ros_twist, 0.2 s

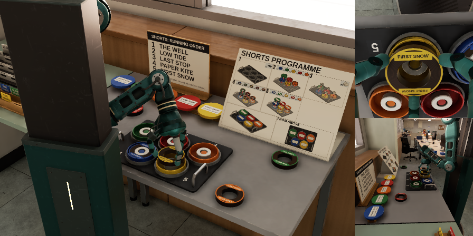R 127 -203 67, 0 0 -100, 77 64 0, 82, tips 0 -49 152, 43 25 152, -43 25 152. Base. Camera -1024 -560 954, 81 24 -53, 26 -96 -2

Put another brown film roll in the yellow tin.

twist: {linear: {x: 0.000, y: 0.000, z: 0.000}, angular: {x: 0.00, y: 0.00, z: 0.00}}
gripper: {position: 0.067}
thumb: {thumb_x: 0.000, thumb_y: 0.000, thumb_z: 0.000}
index: {index_x: 0.000, index_y: 0.000, index_z: 0.000}
middle: {middle_x: 0.000, middle_y: 0.000, middle_z: 0.000}
cmd_vel: {linear: {x: -0.002, y: 0.000}, angular: {z: 0.00}}
